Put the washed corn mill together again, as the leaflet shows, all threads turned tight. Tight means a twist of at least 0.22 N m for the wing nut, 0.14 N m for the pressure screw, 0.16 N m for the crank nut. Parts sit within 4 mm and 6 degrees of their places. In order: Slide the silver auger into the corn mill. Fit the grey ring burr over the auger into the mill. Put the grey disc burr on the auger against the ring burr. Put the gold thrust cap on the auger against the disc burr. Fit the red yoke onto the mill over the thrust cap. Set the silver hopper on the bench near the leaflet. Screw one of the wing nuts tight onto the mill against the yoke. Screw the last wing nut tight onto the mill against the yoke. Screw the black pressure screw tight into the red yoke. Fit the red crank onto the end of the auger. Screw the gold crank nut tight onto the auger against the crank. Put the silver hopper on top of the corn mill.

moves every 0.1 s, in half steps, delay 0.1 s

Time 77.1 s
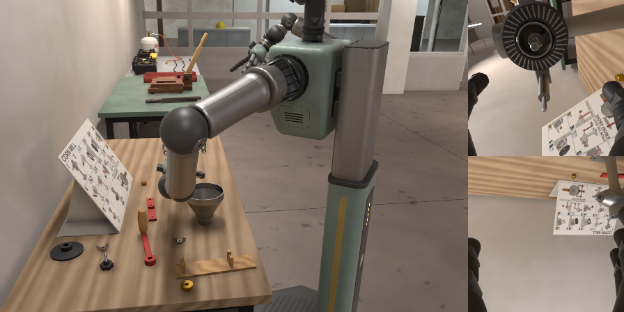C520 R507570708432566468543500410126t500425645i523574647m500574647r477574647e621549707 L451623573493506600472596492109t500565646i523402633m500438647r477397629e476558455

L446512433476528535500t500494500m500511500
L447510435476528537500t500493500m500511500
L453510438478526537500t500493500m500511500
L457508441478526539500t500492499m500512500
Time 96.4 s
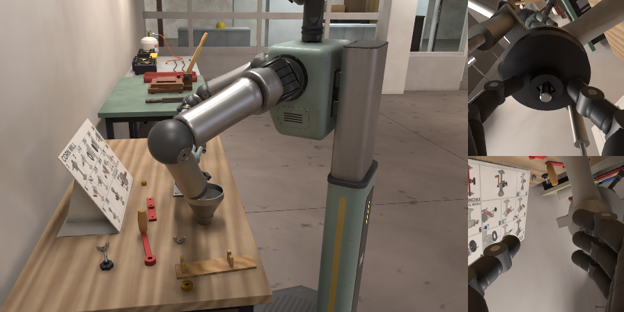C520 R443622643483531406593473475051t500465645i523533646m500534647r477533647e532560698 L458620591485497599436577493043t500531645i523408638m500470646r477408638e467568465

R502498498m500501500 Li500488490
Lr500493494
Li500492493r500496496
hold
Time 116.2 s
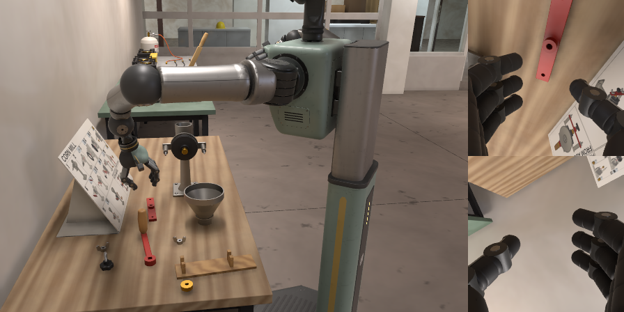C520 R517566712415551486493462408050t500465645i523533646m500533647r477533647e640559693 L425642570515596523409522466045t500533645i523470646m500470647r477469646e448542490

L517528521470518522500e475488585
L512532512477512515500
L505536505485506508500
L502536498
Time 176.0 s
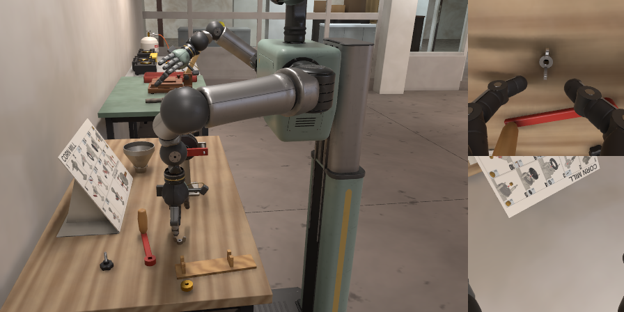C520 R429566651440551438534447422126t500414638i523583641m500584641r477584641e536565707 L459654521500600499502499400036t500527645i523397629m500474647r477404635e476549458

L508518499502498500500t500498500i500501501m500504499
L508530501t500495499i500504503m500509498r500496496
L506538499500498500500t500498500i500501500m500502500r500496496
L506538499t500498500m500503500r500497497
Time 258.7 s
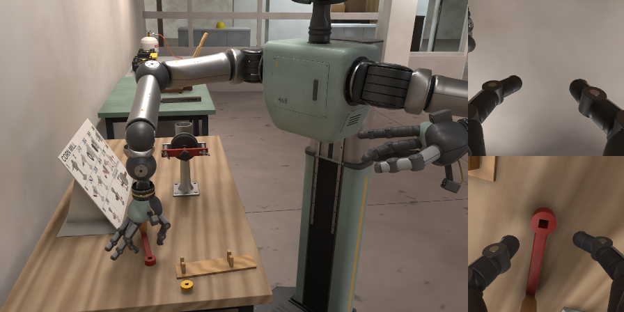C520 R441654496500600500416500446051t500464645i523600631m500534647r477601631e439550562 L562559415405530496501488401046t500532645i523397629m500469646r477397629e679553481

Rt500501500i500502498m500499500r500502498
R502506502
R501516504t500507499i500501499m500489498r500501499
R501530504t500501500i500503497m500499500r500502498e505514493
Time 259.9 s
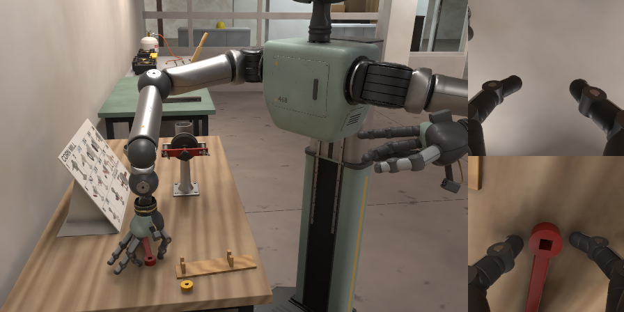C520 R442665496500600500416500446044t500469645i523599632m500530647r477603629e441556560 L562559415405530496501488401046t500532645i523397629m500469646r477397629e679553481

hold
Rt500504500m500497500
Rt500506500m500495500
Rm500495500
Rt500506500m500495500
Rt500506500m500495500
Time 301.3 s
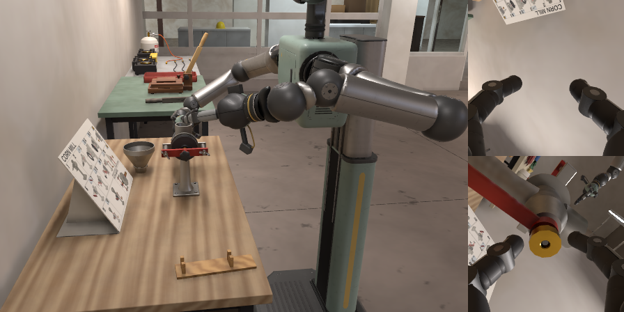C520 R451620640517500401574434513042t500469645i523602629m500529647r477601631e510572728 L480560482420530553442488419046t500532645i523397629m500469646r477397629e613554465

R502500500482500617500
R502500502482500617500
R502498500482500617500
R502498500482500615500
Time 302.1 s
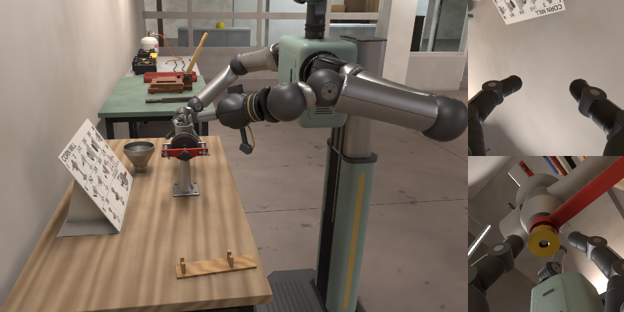C520 R450621640514504401548587510042t500469645i523602629m500529647r477601631e508565729 L480560482420530553442488419046t500532645i523397629m500469646r477397629e613554465

R502498502482502615500t500505500m500494500
R502498502483502607500t500505500
R502498500490500565500t500505500m500494500r500502498
R502500500497500518500t500505500m500494500
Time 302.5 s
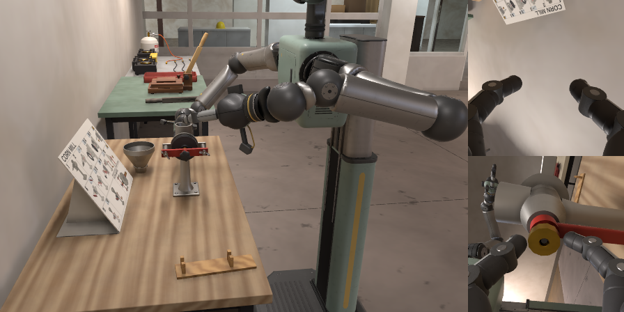C520 R450621640511503401470596499034t500473645i523602629m500524647r477600631e506563728 L480560482421530553442488419046t500532645i523397629m500469646r477397629e613554465

R502498500502500490500t500505500m500494500
R502500500504500474500t500501500m500494500
R502500500510500439500t500503499m500495498
R502500498515500403500t500509497i500497503m500487495r500500499
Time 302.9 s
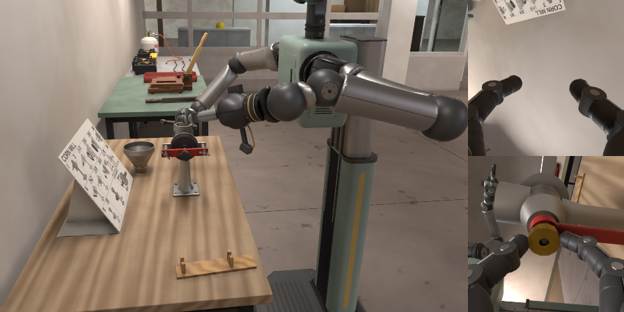C520 R450621640511503401482598501028t500474645i523602629m500520648r477600632e506563728 L480560482420530553442488419046t500532645i523397629m500469646r477397629e613554465

R502498498518500387500t500515495i500494505m500480491r500497502
R502498500518500385500t500517494m500478490r500494504
R502498500518500383500i500494505m500478491r500495504
R502500500518500385500i500494505r500497502
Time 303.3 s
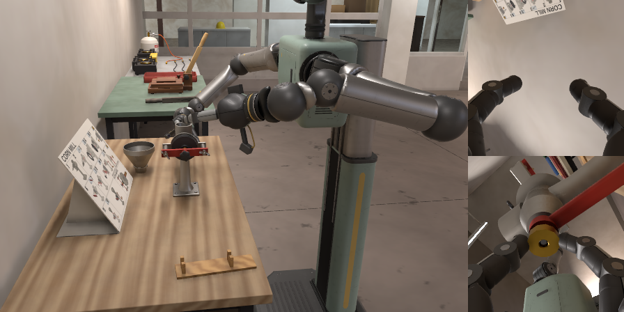C520 R451621639514504401561578512025t500475645i523597634m500518646r477592638e508565729 L480560482420530553442488419046t500532645i523397629m500469646r477397629e613554465

R502500500518500383500i500493505r500499501
R500500500518500385500i500493505r500498501
R500500500518500383500r500497502
R500500500518500383500i500495503
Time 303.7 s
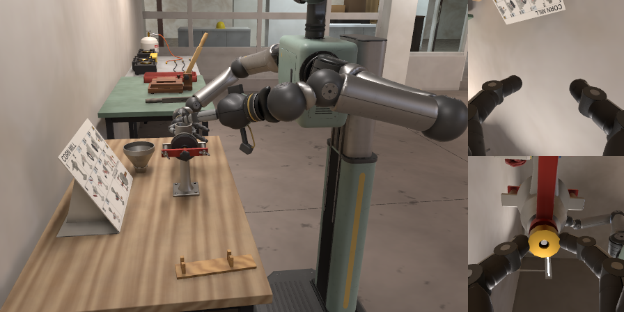C520 R451620639516502401599502516025t500476645i523590639m500519646r477590640e509568729 L480560482420530553442488419046t500532645i523397629m500469646r477397629e613554465

R502500500518500383500r500497502
R502500500518500385500
R502502500518500383500t500515495i500496502m500477490r500499500
R502502500518500383500
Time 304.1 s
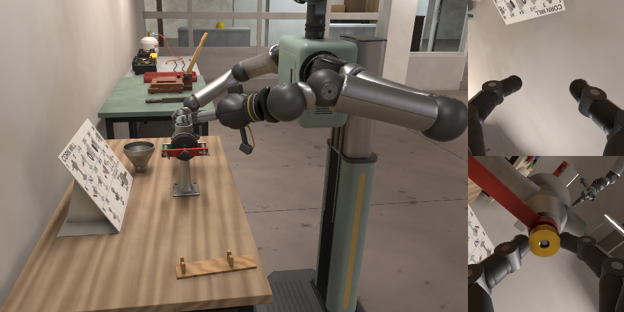C520 R451620639516500401564424511025t500476644i523586642m500519647r477587642e510572728 L480560482421530553442488419046t500532645i523397629m500469646r477397629e613554465

R502502500518500383500i500496502r500499500
R502500500518500383500i500497502r500496502e507518497
R502500500518500383500
R502500500516500383500i500498501r500495502
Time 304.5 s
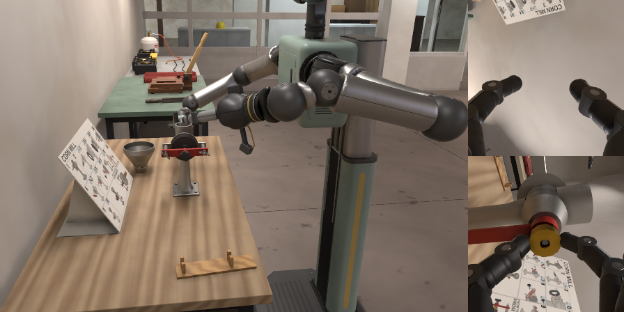C520 R451620639515498401482402499025t500477644i523582644m500519647r477584642e512577727 L480560482421530553442488419046t500532645i523397629m500469646r477397629e613554465

R502500500516500383500i500500499r500496502
R502500500518500385500
R502500500518500385500i500499500r500497501
R502500502518500385500i500497501
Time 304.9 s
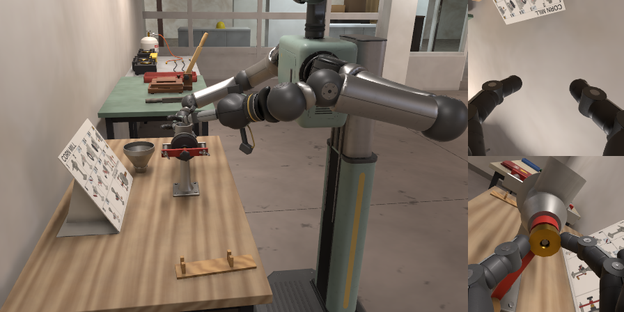C520 R450620639512498401413452491025t500477644i523581644m500519647r477580644e514582726 L480560482421530553442488419046t500532645i523397629m500469646r477397629e613554465

R500500500518498385500
R500500500517500391500e500516490
R502500502510500433500
hold
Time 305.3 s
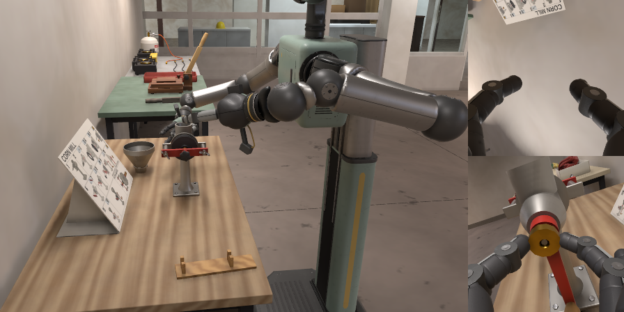C520 R450620639510500401405531490025t500476644i523578645m500519647r477577645e515587724 L480559482421530553442488419046t500532645i523397629m500469646r477397629e613553465

hold
R502498502500500500500
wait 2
R502500502498500502500t500511497m500482493
R502500502497500506500t500504499m500494498
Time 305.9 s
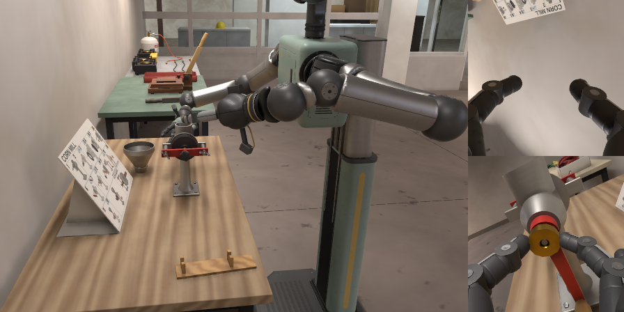C520 R450620639511500401407535490025t500476644i523578645m500519647r477577645e515587723 L480560482421530553442488419046t500532645i523397629m500469646r477397629e613553465

R502498500498500514500t500499500m500501500
R502498500496500526500
R502498500491500559500t500499500
R502498502486500593500m500501500
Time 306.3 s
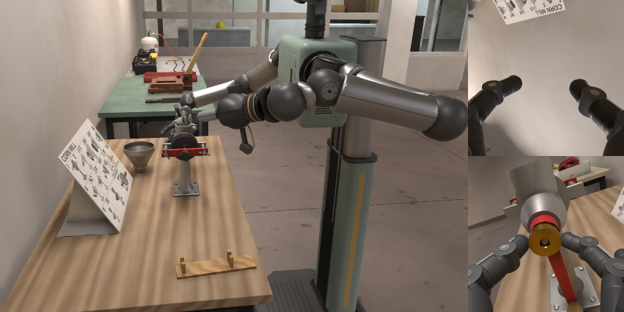C520 R450620639511499401402519489029t500475645i523578645m500521647r477577645e515587724 L480560482421530553442488419046t500532645i523397629m500469646r477397629e613553465

R502498500483500609500t500497500m500502500
R502498500482500613500t500493500i500508496m500508500r500508496
R504498501482500613500t500494500i500513493r500514492
R504498501483500611500t500496500i500514492r500514492
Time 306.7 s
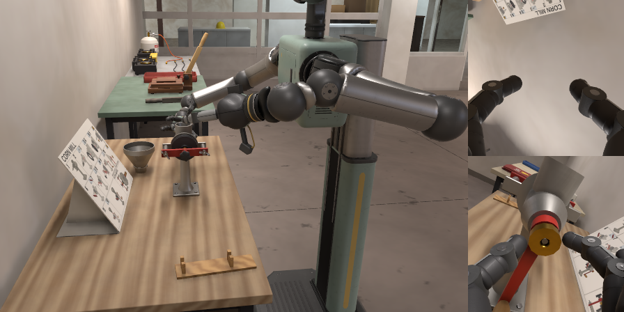C520 R450620639513497401420441491037t500471645i523581643m500525647r477581643e514582725 L480560482420530553442488419046t500532645i523397629m500469646r477397629e613553465

R502500502483502611500t500499500i500516490m500502500r500513492
R502500502482502613500t500501500i500513491r500510494
R502498500482500613500t500501500i500509493r500508494
R502498500482500613500r500507495
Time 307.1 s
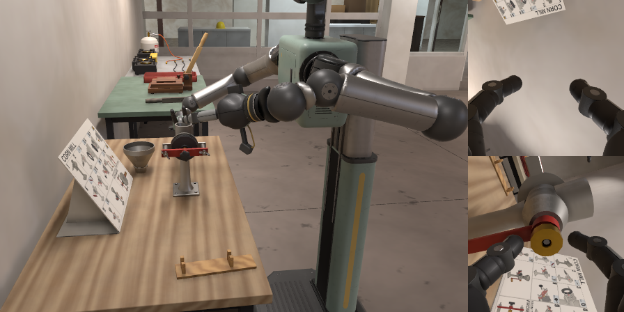C520 R451620639515497401491400501043t500469645i523600632m500529647r477597634e512578727 L480560482420530553442488419046t500532645i523397629m500469646r477397629e613553465

R502500500482500613500
R504500501483500611500i500503497
R502498500483500611500r500504496
R502498502483502611500
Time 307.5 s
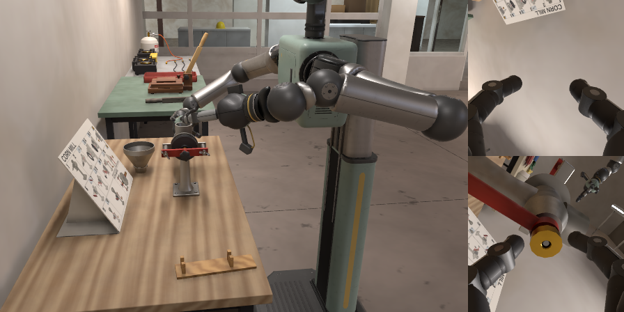C520 R451620639517499401569428512042t500469645i523599632m500529647r477600632e510573727 L480560482420530553442488419046t500532645i523397629m500469646r477397629e613553465

R502500502482502613500
R502500502482500613500r500503498
R502498500483500611500
R502500500482500613500r500503497
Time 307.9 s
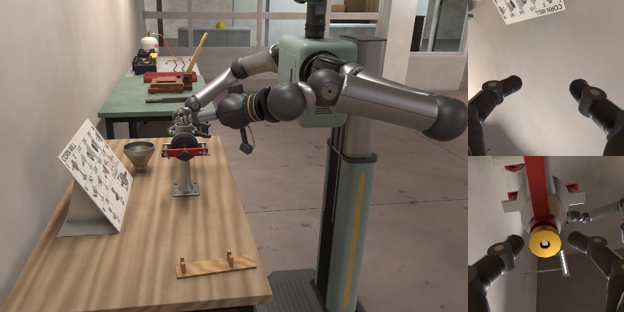C520 R451621639517502401598505517042t500469645i523600632m500529647r477601631e509569728 L480560482420530553442488419046t500532645i523397629m500469646r477397629e613553465

R502500500482500613500
R500498500482502613500
R502498502483502611500e492484499
R502498502483500611500t500502500i500503497m500497500
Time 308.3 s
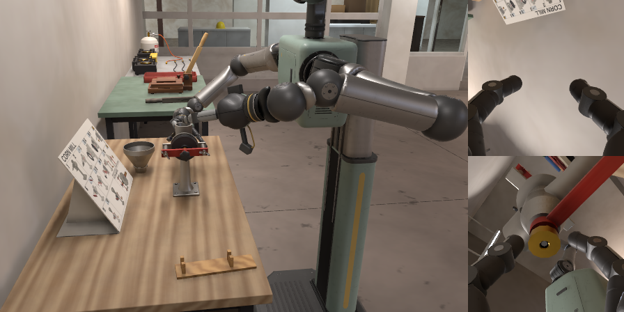C520 R450621639514504401560579511042t500469645i523600632m500529647r477603629e508566729 L480560482420530553442488419046t500532645i523397629m500469646r477397629e613553465

R500498500483500611500t500505500m500494500
R502500500484500603500t500505500
R504500501490500563500t500505500m500494500
R502498500497500518500t500505500m500494500
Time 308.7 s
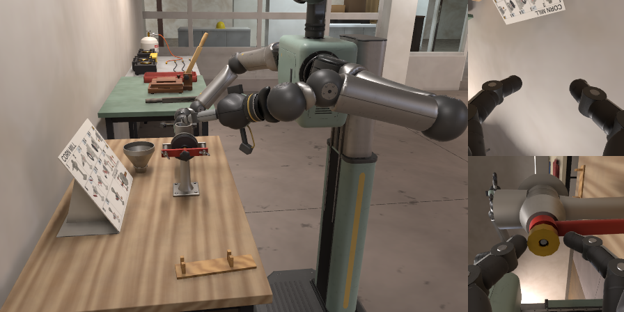C520 R450621639512503401487599502034t500473645i523599632m500524647r477603629e506563728 L480560482420530553442488419046t500532645i523397629m500469646r477397629e613553465

R502498500502500490500t500500499m500494500
R502500500504500474500t500499500m500494500
R502500500509500443500t500507498i500503497m500490496r500499501
R502498500514500411500t500521493i500501499m500472487r500495504
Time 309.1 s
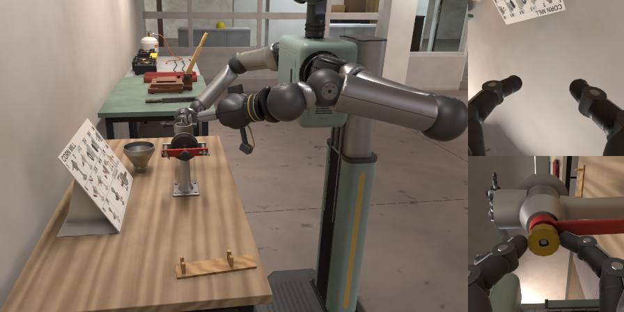C520 R450621639512503401498600503029t500473645i523599632m500520647r477603629e506563728 L480560482420530553442488419046t500532645i523397629m500469646r477397629e613553465

R504498501516500397500t500533486i500498502m500458474r500494505
R504498501516500397500t500534483i500495504m500455469r500494505
R502498500516500397500t500534483i500494504m500454469r500494505
R502498500516500395500i500494504r500494505
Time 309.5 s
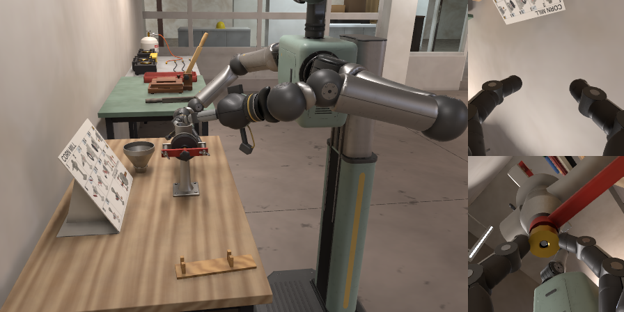C520 R450621639514504401568573513024t500477644i523595635m500518646r477597634e508565729 L480560482421530553442488419046t500532645i523397629m500469646r477397629e613553465

R502498500516500397500i500495504r500493505
R502500500516500397500i500493504r500493504
R502500500516500395500r500493504
R502498500516500395500r500493504
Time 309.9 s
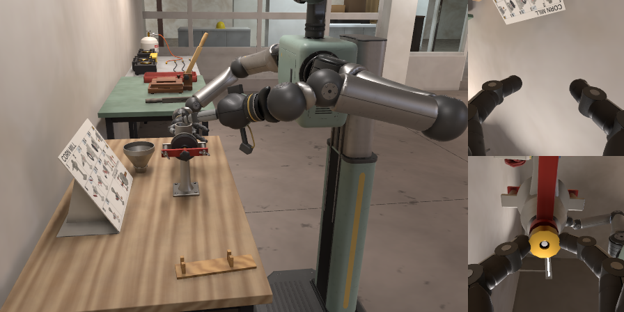C520 R451621639516502401599502516024t500477644i523587641m500518646r477589640e509568728 L480560482420530553442488419046t500532645i523397629m500469646r477397629e613553465

R500498500516500395500i500495502r500493504
R500500500516500395500i500495503r500493504
R500500500516500397500i500495503
R502500500516500397500
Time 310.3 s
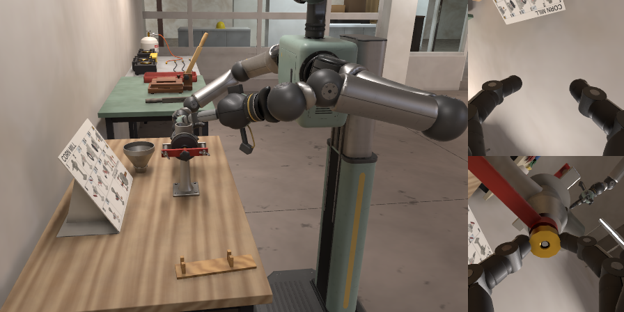C520 R451620639517500401570430512024t500477644i523582644m500519646r477581644e510572728 L480560482421530553442488419046t500532645i523397629m500469646r477397629e613553465

R500500500516500397500
R500500500516500397500
R500500500516500395500e506514499
R500500502515500403500
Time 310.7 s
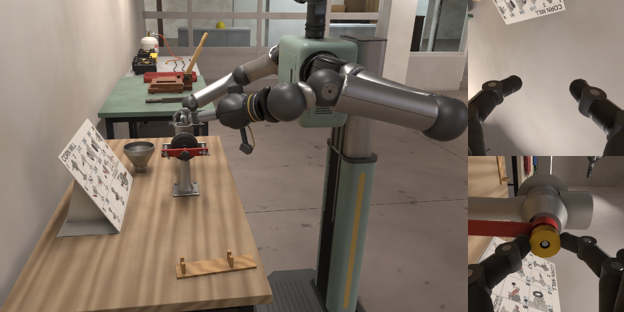C520 R451620639515497401500400503024t500477644i523579645m500519646r477579645e511576727 L480560482420530553442488419046t500532645i523397629m500469646r477397629e613553465

R502500502510500439500
hold
hold
hold
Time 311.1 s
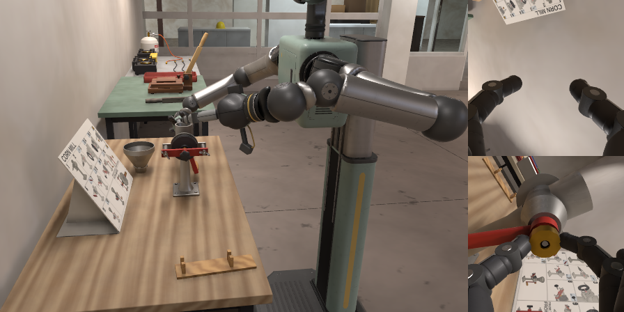C520 R451620639514497401463407498024t500477644i523579645m500519646r477579645e513578727 L480560482420530553442488419046t500532645i523397629m500469646r477397629e613554465

R500502500505500468500
R500502500510500437500
R500502500514500423500
R502502500513500427500
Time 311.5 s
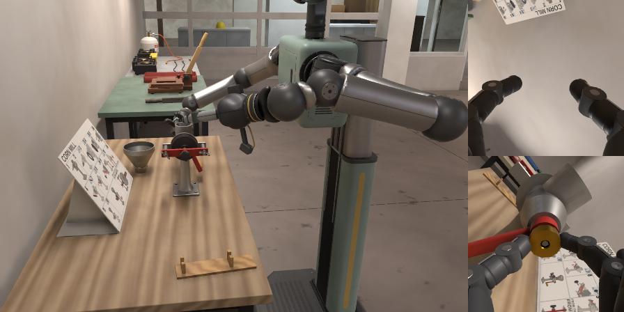C520 R450620639513497401438422494023t500478644i523579645m500519646r477579645e513580726 L480559482420530553442488419046t500532645i523397629m500469646r477397629e613554465

R502502500507500455500
hold
hold
hold
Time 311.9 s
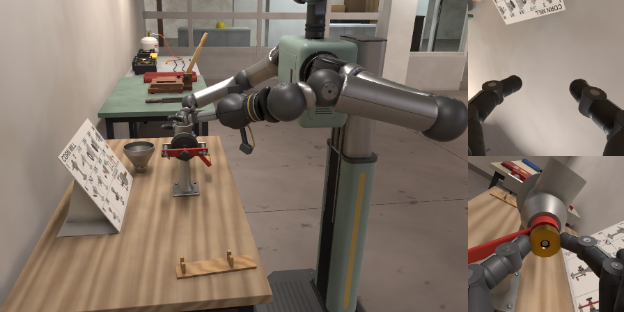C520 R450620639512497401419442492023t500478644i523579645m500519646r477579645e514582726 L480560482420530553442488419046t500532645i523397629m500469646r477397629e613554465

R502500502505500468500
R502500502510500435500
R502500500512500423500
R500500500512500423500
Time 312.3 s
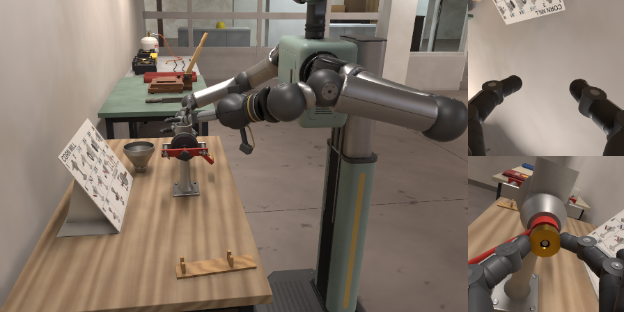C520 R450620639511498401405470490023t500478644i523579645m500519646r477579645e515583726 L480560482421530553442488419046t500532645i523397629m500469646r477397629e613554465

R502500502512500423500
R502500502511500429500
R502500500507498455500
hold
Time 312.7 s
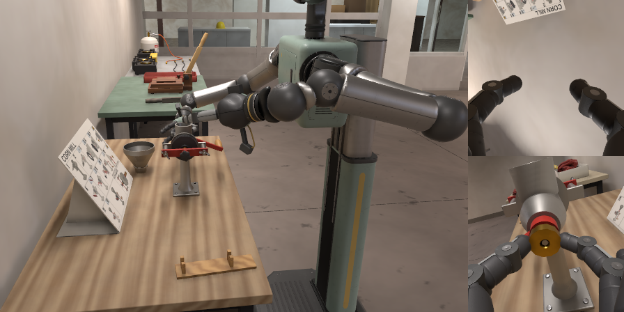C520 R450620639510499401403522490023t500477644i523579645m500519646r477579645e516587724 L480560482420530553442488419046t500532645i523397629m500469646r477397629e613554465

R500500500501500496500
hold
hold
R502498500497500522500
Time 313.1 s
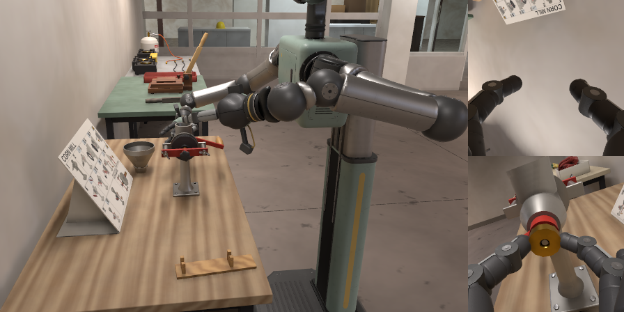C520 R450620639510500401404525490023t500477644i523579645m500519646r477579645e515587724 L480559482420530553442488419046t500532645i523397629m500469646r477397629e613554465

R502498500493500543500
R502498498492500551500t500532485i500501499r500499500
R502498498492500553500
R502498498492500553500
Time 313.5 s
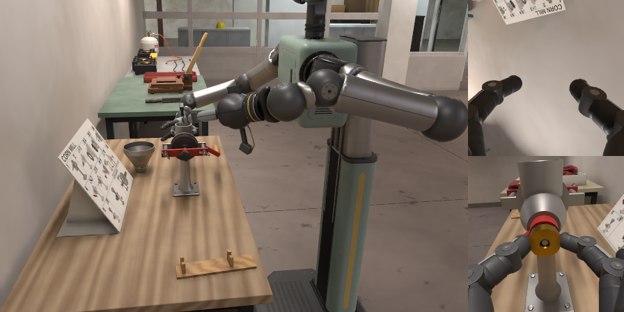C520 R450620639511499401401493490023t500477644i523579645m500519646r477579645e515586724 L480560482421530553442488419046t500532645i523397629m500469646r477397629e613554465

R502498498492500551500i500498500m500453468r500499500
R502500498492500551500
R503500496492500551500
R503498496492500551500
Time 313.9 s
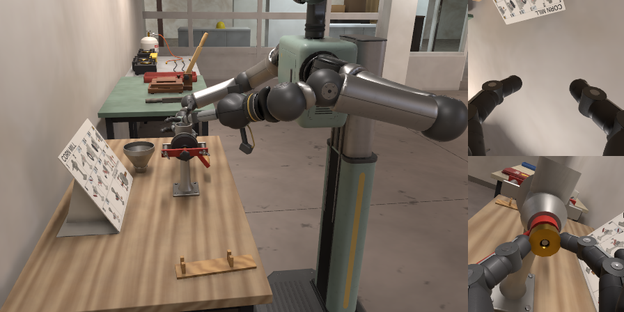C520 R450620639512497401412454491023t500477644i523577645m500519646r477577645e515584725 L480559482420530553442488419046t500532645i523397629m500469646r477397629e613554465

R503500496492500553500
R503500496492500553500
R503500494495500548500
R503500494497500530500
